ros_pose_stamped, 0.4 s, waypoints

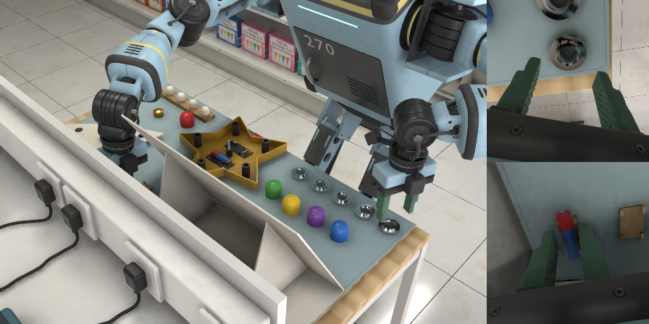R 701 -110 30, 12 2 -99, -99 -1 -12, 23. L 364 356 64, 0 1 -100, -93 38 0, 54. Base. Camera 1117 694 809, -55 -56 -62, -71 71 -1
right_pose: {position: {x: 0.7005, y: -0.1104, z: 0.0303}, orientation: {x: -0.708, y: 0.703, z: -0.039, w: 0.049}}
right_gripper: {position: 0.0226}
left_pose: {position: {x: 0.3637, y: 0.3559, z: 0.0640}, orientation: {x: -0.557, y: 0.830, z: 0.002, w: 0.004}}
left_gripper: {position: 0.0545}
base: {forward: 0.0000, left: 0.0000, turn_left: 0.000}

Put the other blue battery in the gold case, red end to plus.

right_pose: {position: {x: 0.7006, y: -0.1104, z: 0.0305}, orientation: {x: -0.709, y: 0.703, z: -0.037, w: 0.047}}
right_gripper: {position: 0.0069}
left_pose: {position: {x: 0.3633, y: 0.3559, z: 0.0643}, orientation: {x: -0.557, y: 0.830, z: 0.002, w: 0.004}}
base: {forward: -0.0001, left: -0.0003, turn_left: 0.000}
